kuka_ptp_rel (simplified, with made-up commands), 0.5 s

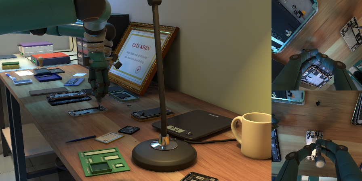R joints 118 50 -92 99 96 -75 154, 506 -72 66, 1 0 -100, 16 -99 0, 4, tips 0 -10 145, 12 11 146, -12 12 146. L joints 103 39 -73 67 -78 90 -89, 549 66 34, -28 -12 -95, -70 -65 29, 0, tips 0 6 145, 12 -4 146, -12 -3 146. Torso joints 381. Base. Camera 71 -1256 391, 43 87 -25, 90 -45 -2

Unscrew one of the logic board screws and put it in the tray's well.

R: PTP_REL {A1 0.21, A2 0.06, A3 0.15, A4 0.02, A5 0.21, A6 -0.24, A7 -0.02}
R: GRIP(0.0)
